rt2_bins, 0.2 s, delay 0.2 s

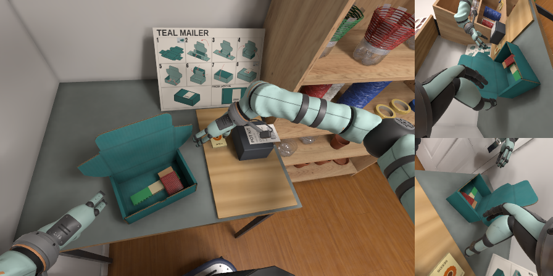R 511 -134 140, 23 0 -97, 6 100 2, 77, tips 13 -5 105, 18 85 105, 3 84 105. L 422 208 171, 48 -4 -87, -39 88 -26, 36, tips 12 -15 104, 18 -64 106, 3 -64 105. Base. Camera 230 78 654, 47 -32 -82, -43 -90 11

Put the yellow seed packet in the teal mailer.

0 152 107 123 129 129 117 9 128 128 128 128 128 128 128 128 128 128 128 128 128 128 128 140 128 128 128 128 128 128 128 128 128 128 128 128
